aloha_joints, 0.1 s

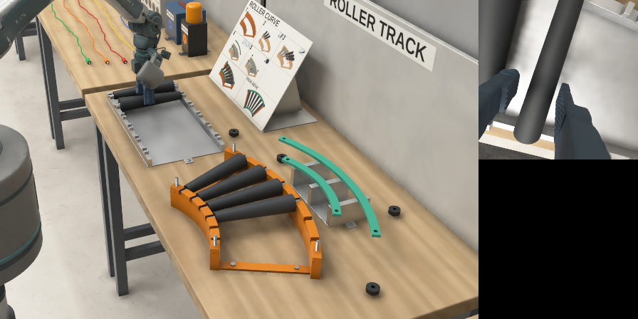R joints -19 62 72 0 47 -147, 669 226 895, -1 0 -100, -23 -97 0, 52. Torso joints 295. Base. Camera -338 -1369 1838, 56 64 -52, 77 -64 3
[-0.340, 1.083, 1.250, 0.000, 0.812, -2.574, 0.58, 0.295, 0.000, 0.000, 0.000]

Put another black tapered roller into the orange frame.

[-0.344, 1.116, 1.233, 0.000, 0.794, -2.570, 0.58, 0.295, 0.000, 0.000, 0.000]
